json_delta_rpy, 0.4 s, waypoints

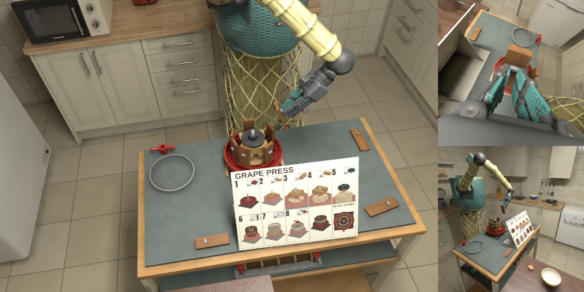R 645 -132 1199, -6 -66 -75, -100 6 2, 15. Base. Camera 1508 -527 2110, -64 10 -76, 24 97 -8

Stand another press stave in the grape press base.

{"arm": {"position": {"x": 0.2, "y": 16.2, "z": -143.9}, "rotation": {"roll": -18.1, "pitch": 1.4, "yaw": -20.4}, "grip": 0.07}, "base": {"forward": -0.1, "left": 0.0, "turn_left": 0.0}}
